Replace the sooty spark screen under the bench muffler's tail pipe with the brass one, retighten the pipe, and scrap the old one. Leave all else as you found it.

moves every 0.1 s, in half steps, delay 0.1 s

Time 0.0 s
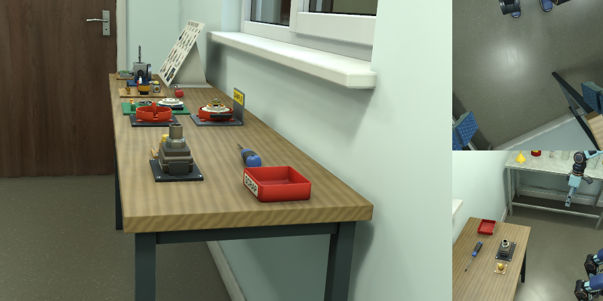C515 R411528418499600500500500600138e345405439

hold
B504500500
B515502500
B530504500
B544505500
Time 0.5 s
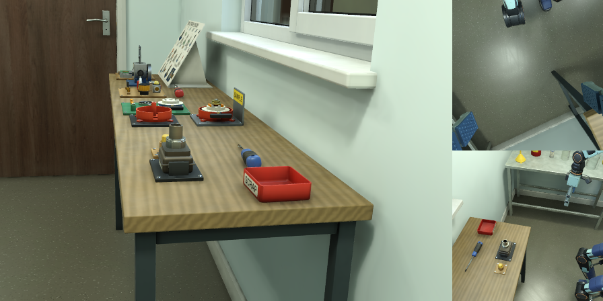C515 R414528419500600500500500600138e347405440

B554505500
B557506500
B558506500
B552506500
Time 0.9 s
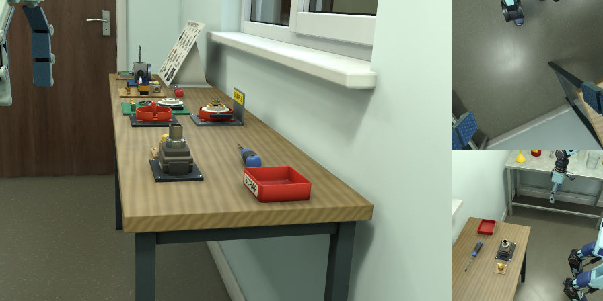C515 R435528421500600500500500600138e369405442

B544505500
B531504500
B517502500
hold
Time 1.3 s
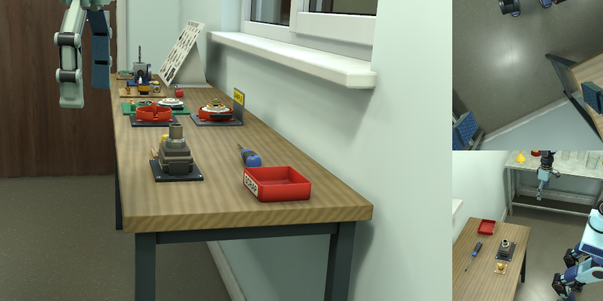C515 R456529423499600500500500600138e388405444

hold
hold
hold
hold
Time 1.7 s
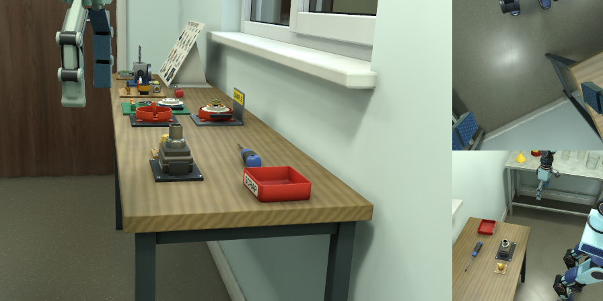C515 R455528423499600500500500600138e389405444

hold
R507498529500524500478
R516496562500548498471
R520496590500568498500
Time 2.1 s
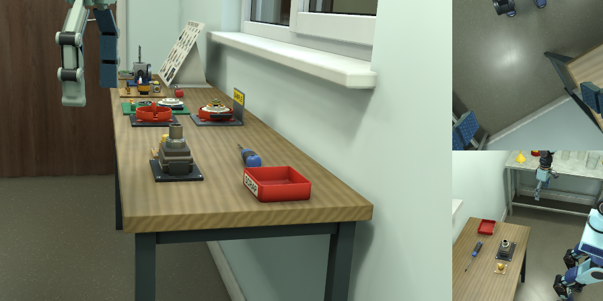C515 R456528427500600500512500599132e389405445

R521494602500580500475
R524496605502586500500
R525496609502588500494
R525498607502588500500
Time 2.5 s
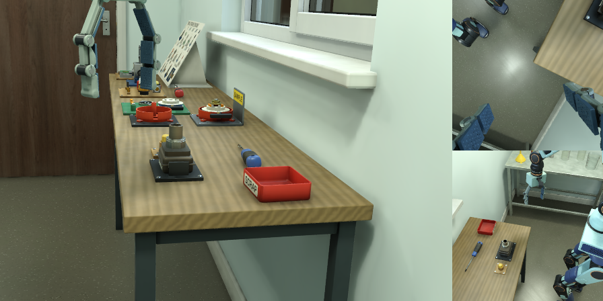C515 R461527448500600499565500576100e390404452

R525498609502588500491
R524500605502586500500
R525500607502588500491
R525504609502588500500
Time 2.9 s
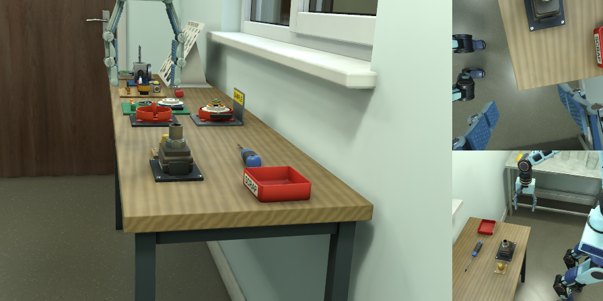C515 R467527471500600499598500521085e394406460

R525506609502588500492
R525510607501588498500
R524512603501586498491
R524518605502586500500
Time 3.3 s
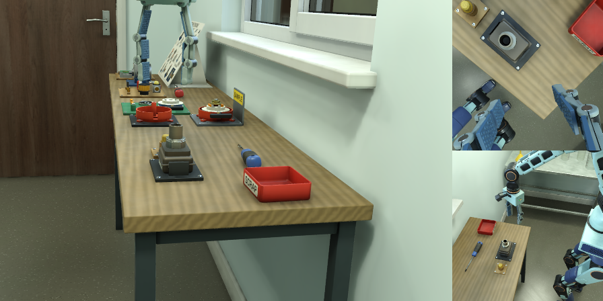C515 R472528495500600499590500457071e400411472

R523524599502584500500
R518530580502574500500
R513530559501560498500e506532558
R507520529501534498500e498520540
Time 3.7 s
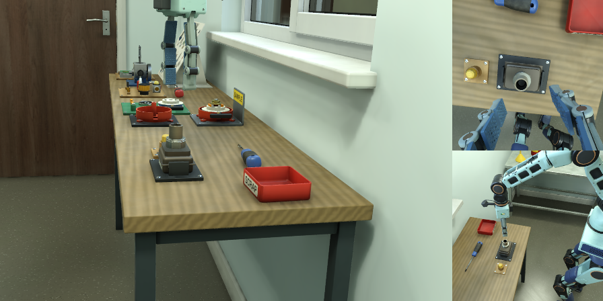C515 R476534514499600500552500415066e405419486

hold
R500498500502502500500
R500498498
R500504500500500500488
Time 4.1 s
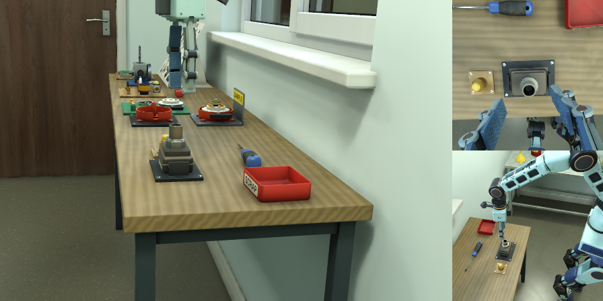C515 R477536516500600500543500410066e405422491

R498524499e500510516
R495548497e500520535
R491572496e504528540
R488584493e507536544
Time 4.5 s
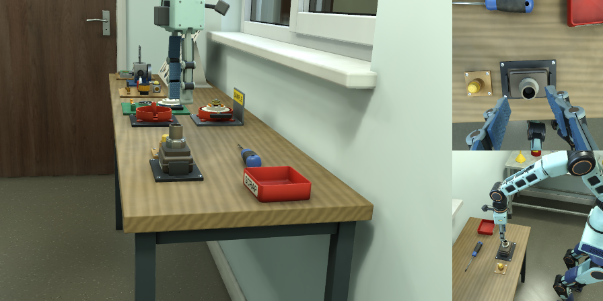C515 R476543516500600500543500410054e405424495

R490582494e513536534
R496572499
R500554498
R500536500
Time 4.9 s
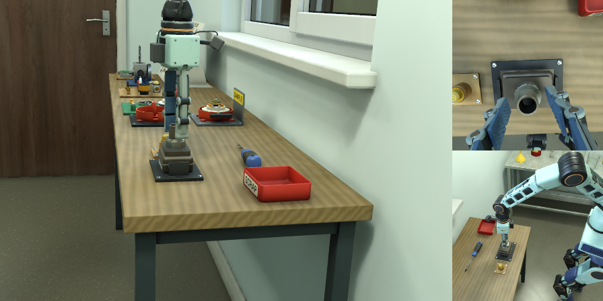C515 R474560515499600500543500410054e408432502

R500518502
hold
hold
R500500498500500500473
hold
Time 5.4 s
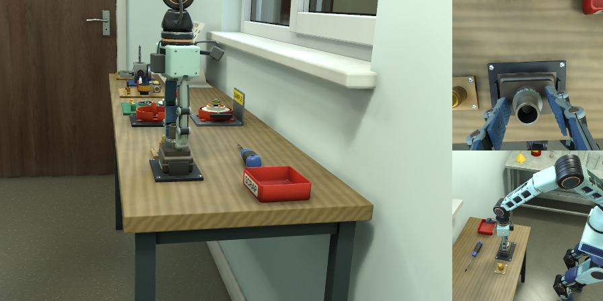C515 R475563515500600500543500410054e410434503

R500500500
hold
hold
hold
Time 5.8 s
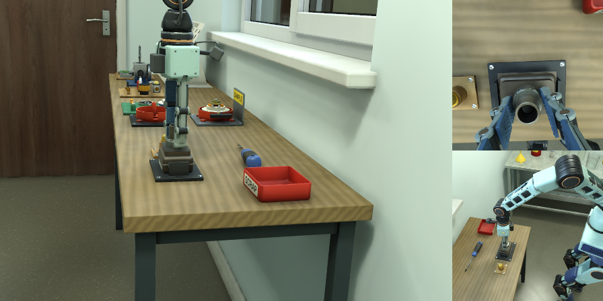C515 R475563515500600500543500410039e411434503

hold
hold
R500500500500466498500
R500500500500430498500
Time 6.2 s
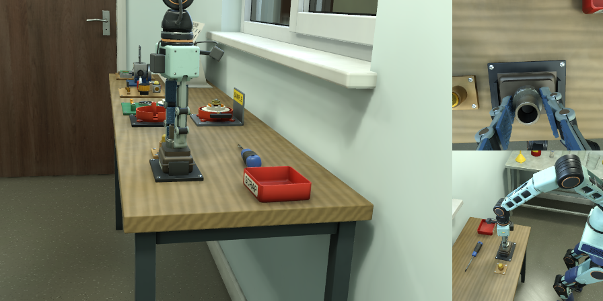C515 R475563515500600500543500410039e411434503

R500500500498406500500
R500500498498394500500
R500500498500388500500
R501500498500388498500
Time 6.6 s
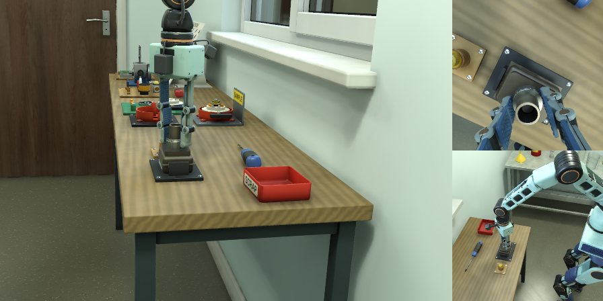C515 R474563515500600500588500453039e413432498

R501500498500390498500
R501500498500388498500
R501500498500388498500
R501500498500390498500
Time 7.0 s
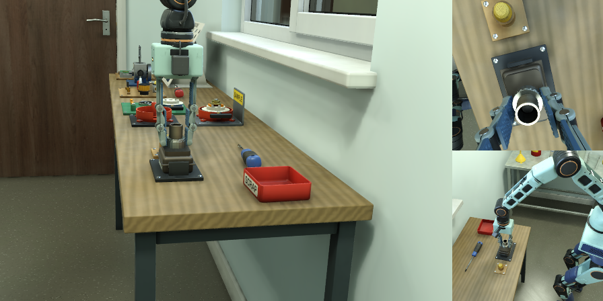C515 R474563515500600500594500534039e417431490

R501500498500390498500
R501500498500388498500
R501500498500390500500
R501500498500388500500
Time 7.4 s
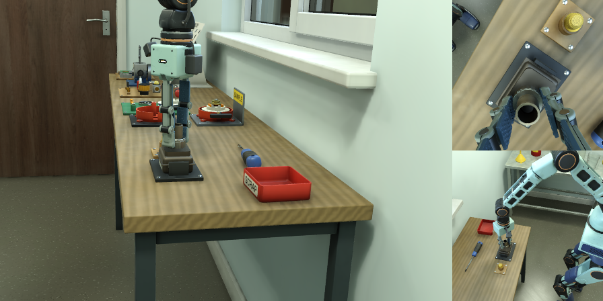C515 R474563515500600500548500588039e421430483

R501500498498388500500
R501500498498390500500
R501500498498390500500e521508460
R501502498498388499500
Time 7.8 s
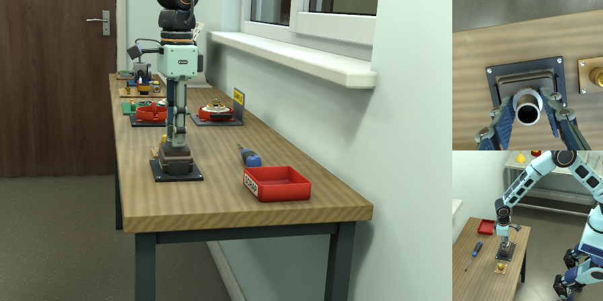C515 R474563515500600500457500590038e425431476

R501502498498390499500
R501502498498390499500
R501502498498390499500
R501502498498390499500
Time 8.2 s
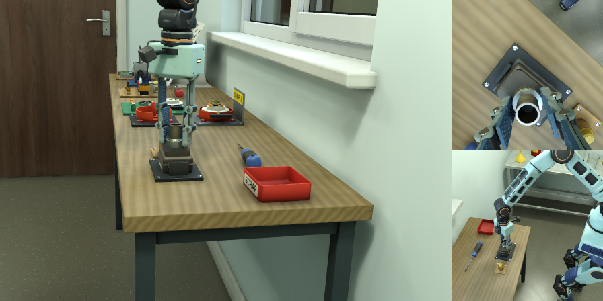C515 R474562515500600500408499539039e429434467

R501502498500386498500
R501502496500388500500
R501502496500390500500
R501502496500388498500
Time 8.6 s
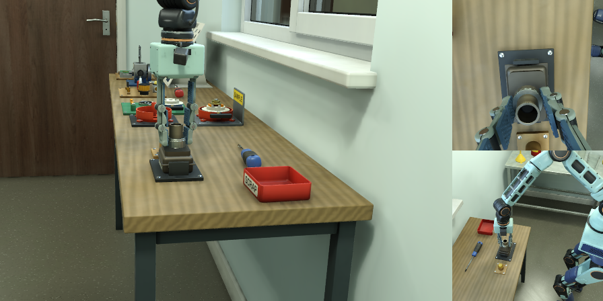C515 R475562515499600500414500449039e433437460

R501502496500390498500
R501502496498390500500
R501504496498388500500e518530467
R501504496498392500500
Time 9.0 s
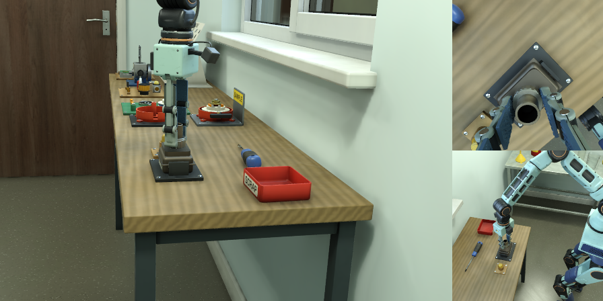C515 R475562515500600500481500402039e436442454

R501504496498404500500
R501504496498420500500
R501504496498452500500
R501504496498484500500
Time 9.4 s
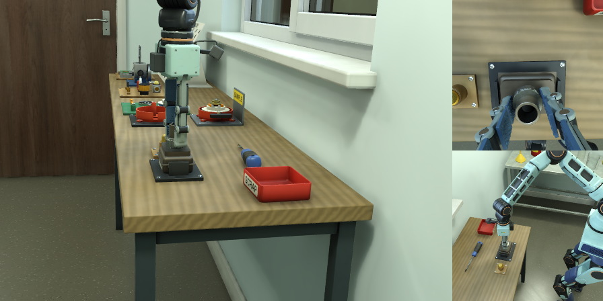C515 R475562516500600501551501414038e439447448

hold
hold
R501504496498502500512
R501504496498504500500
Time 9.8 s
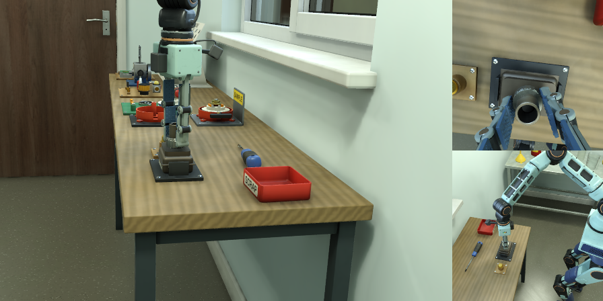C515 R475562516500600501557501418038e439447448

R499504496498508500500
R496502501500514500500
R498500500500534500500
R500500500500560500500
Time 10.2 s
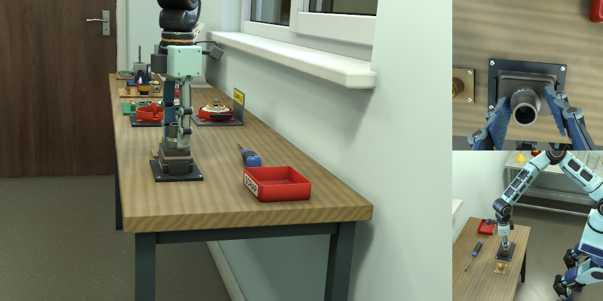C515 R475562515500600500552500415051e439447448

R500500502500586500500
R499500502500602500500e487478524
R498500500500610500500
R500498500500610500500
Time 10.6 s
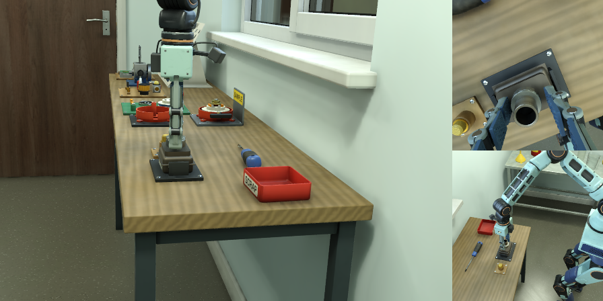C515 R475563515500600500495500400051e437443452

R500498500500612500500
R500500500500612500500
R500500500500612498500
R500500500500612500500
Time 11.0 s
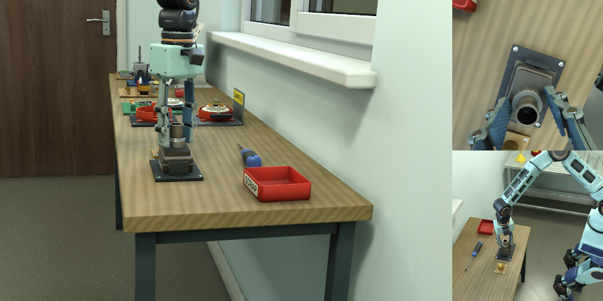C515 R475563515500600500424500435051e434438459

R500498500500610500500
R502500500500612500500e484486529
R500498502500612500500
R500500500502610500500
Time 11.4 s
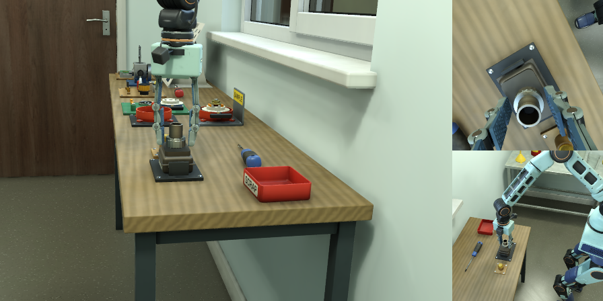C515 R475562515500600500401500514051e430434466

R500500500501610498500
R498500500500612500500
R499500502500610500500
R502498500500610500500
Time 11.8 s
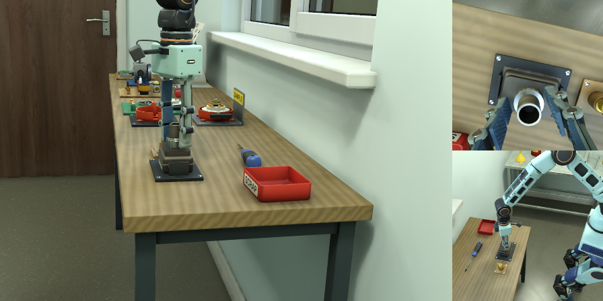C515 R475563515500600500444500583051e426432474

R500498500500612500500
R500500500502612500500
R500500500502610500500
R500500500500610500500
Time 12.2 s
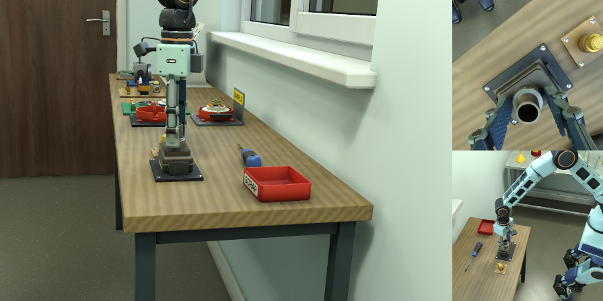C515 R475562515500600500524500597051e422430481

R500500500500610500500
R498500500500612500500
R500500500500612500500
R500500500500610500500e484504529
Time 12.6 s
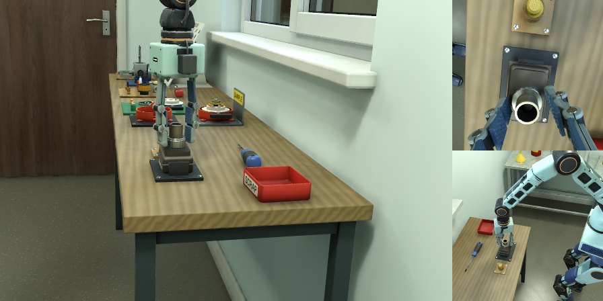C515 R475562515500600500588500548051e418430489

R500500500502610500500
R500500498502612500500
R498500500500610500500
R499500502500608500500
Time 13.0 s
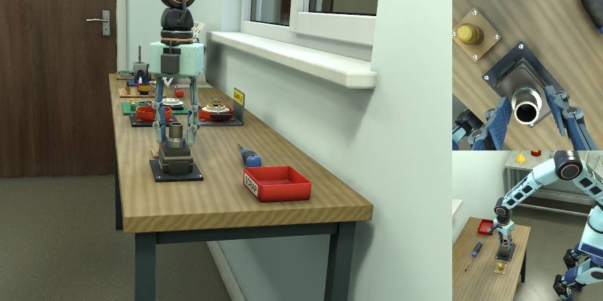C515 R475562515500600500594500467051e414431495

R500500502500594500500
R500500498500576500476
R500500498500544500500
R500500500500518500500
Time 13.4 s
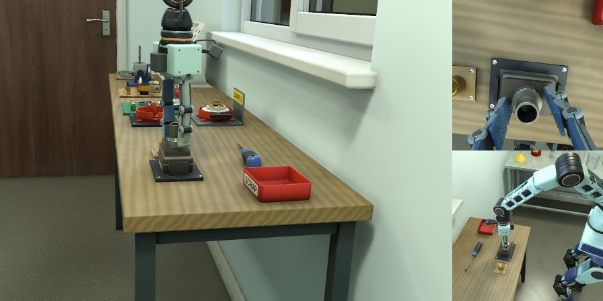C515 R475562515500600500551500414049e410433502

R502500500500506500500
hold
hold
R502500500500466500500
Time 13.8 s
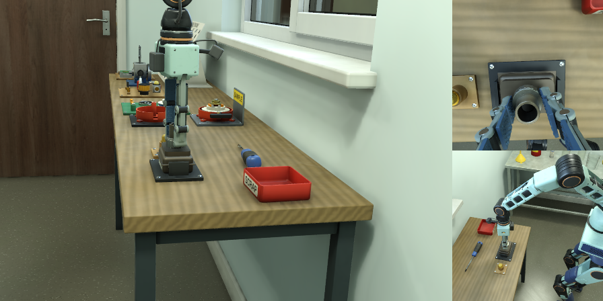C515 R474562515500600500543500410039e410434503

R501500498500430500500
R501500498500408500500
R501500498498394500500
R501500498498390499500
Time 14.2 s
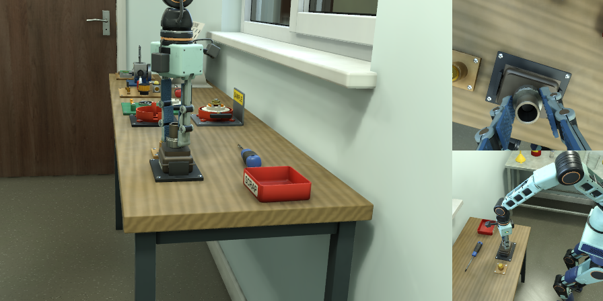C515 R474562515500600500577500436038e412432499

R501500498500390498500
R501500498500388498500
R503500497500388498500
R503500497500390498500
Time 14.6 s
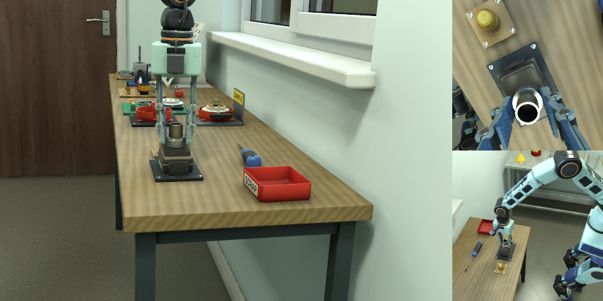C515 R474562515500600500599500514038e416431492

R503500497500386498500
R503500497500390498500
R503500497500388498500e523500459
R503500497500388498500
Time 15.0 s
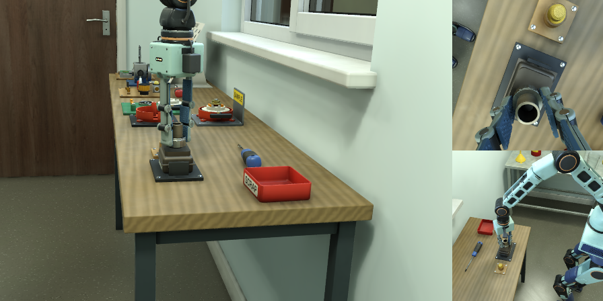C515 R475562515500600500557500582038e420430485

R503500497500386500500
R503500497498386500500
R503500497498390499500
R503500497498388500500
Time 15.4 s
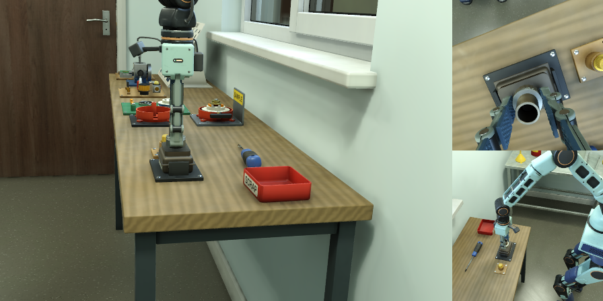C515 R475562515500600500477500597038e424431477

R504500499498386499500
R504500499498388499500
R504500499500388498500
R504500499500390498500
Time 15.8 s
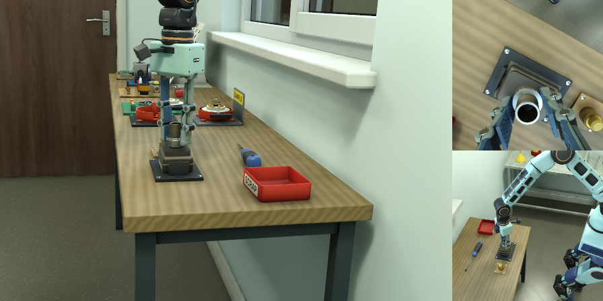C515 R475562515499600500412499548038e428433470

R502500500500386498500
R502500500500388498500
R502500500500390498500e519520462
R502500500500388498500
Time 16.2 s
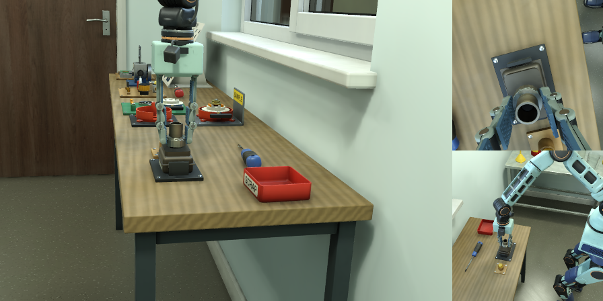C515 R474562516499600500405499467038e432436463

R502500500500388500500
R502500500500390500500
R502500500500388500500
R502502500500386500500
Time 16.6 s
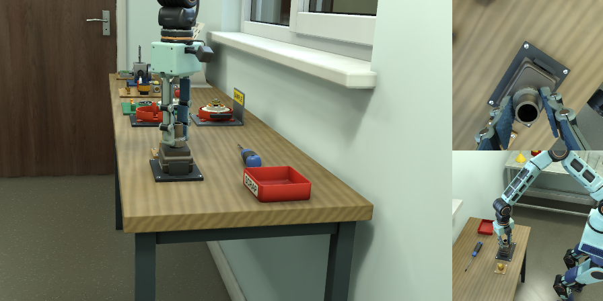C515 R474561516500600500460500408038e436440455

R502502500500390500500
R502502500500402500500
R502502500500418500500
R500502500500452500500
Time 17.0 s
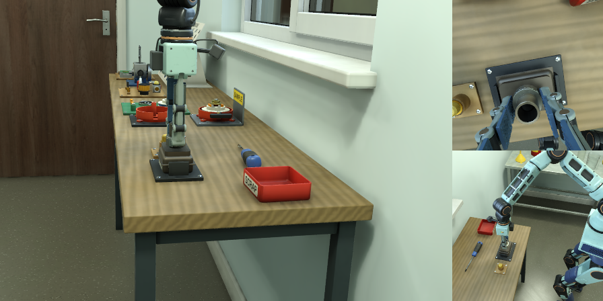C515 R474561515500600500538500407038e438445449

hold
hold
hold
R500502500500500500512
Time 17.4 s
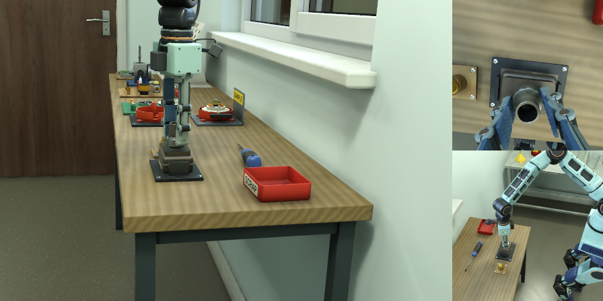C515 R474561515500600500557501418038e439447448

R500502500500502500500
R500500500500506500500
R500500500500514500500
R500500500500534500500e497496505
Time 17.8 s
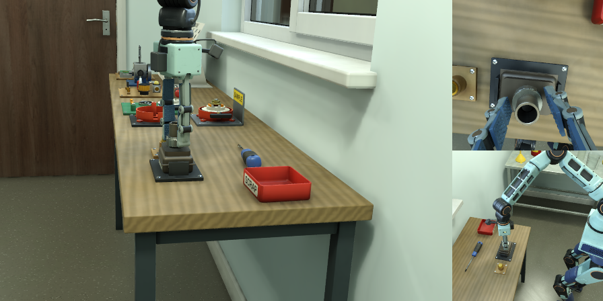C515 R475562515500600500555501417051e439446448

R500500500500556500500
R500498500500580500500
R500498500500600500500
R500500500500608500500
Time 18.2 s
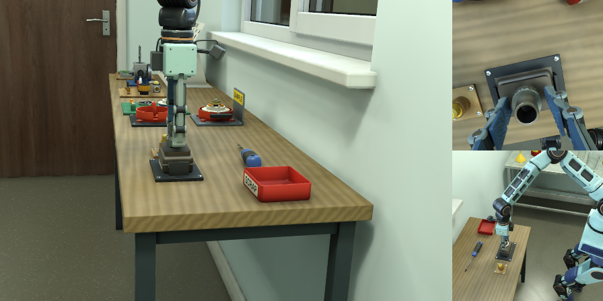C515 R475562515500600500518500402051e438444451

R500500500500610500500
R500500500500608500500e486480526
R500498500500606500500
R500498500500608500500
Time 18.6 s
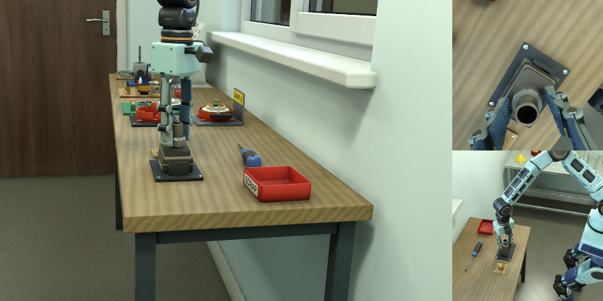C515 R475562515500600500441500419051e434439457

R500500500500610500500
R500500500500608500500
R500500500500608500500
R500498500500610500500
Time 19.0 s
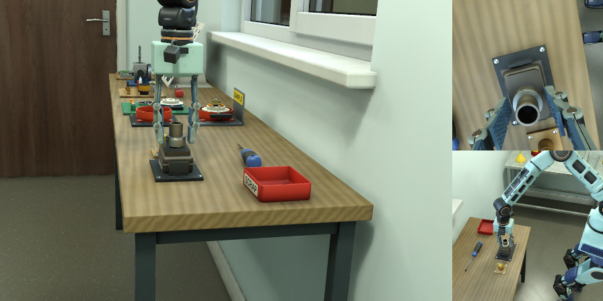C515 R475562515500600500401500487051e431435464

R500500500500606500500
R502500500500610500500
R500500500500610500500
R500500500500608500500
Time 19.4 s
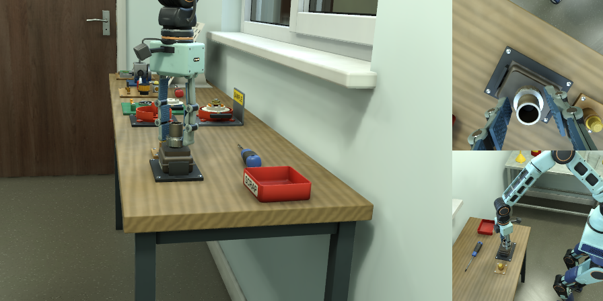C515 R475562515500600500423500564051e427432471

R500500500500608500500
R500500500500610500500e484494529
R500500500500608500500
R500500500500608500500
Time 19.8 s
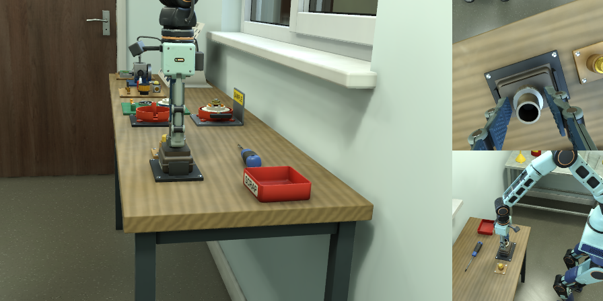C515 R475562515500600500494500600051e423431478

R500498500500608498500
R500498500500606498500
R500500500502606500500
R500500500502606500500
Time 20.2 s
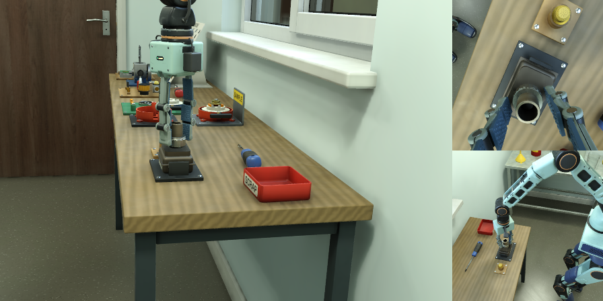C515 R475561515500600500568500573051e419430485

R500500500500610500500
R498500500500610500500
R500502500500608500500
R500502500500608500500
